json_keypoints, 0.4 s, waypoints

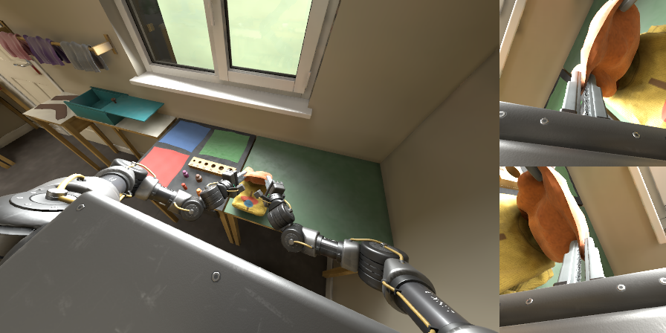R 529 104 179, 82 47 -31, 44 -19 88, 7. L 515 216 178, 90 -23 -37, -43 -28 -86, 7. Base. Head 22 53. Camera 120 28 822, 56 23 -80, 37 -93 0
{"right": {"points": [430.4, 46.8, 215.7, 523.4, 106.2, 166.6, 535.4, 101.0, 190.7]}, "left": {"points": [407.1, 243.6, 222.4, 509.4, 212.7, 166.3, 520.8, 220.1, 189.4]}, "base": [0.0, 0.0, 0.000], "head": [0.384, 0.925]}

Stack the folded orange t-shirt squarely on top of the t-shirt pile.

{"right": {"points": [368.4, 45.3, 158.3, 468.6, 102.6, 123.0, 477.2, 96.6, 147.6]}, "left": {"points": [345.0, 237.0, 166.5, 454.6, 209.1, 124.7, 462.1, 215.9, 147.1]}, "head": [0.382, 0.925]}
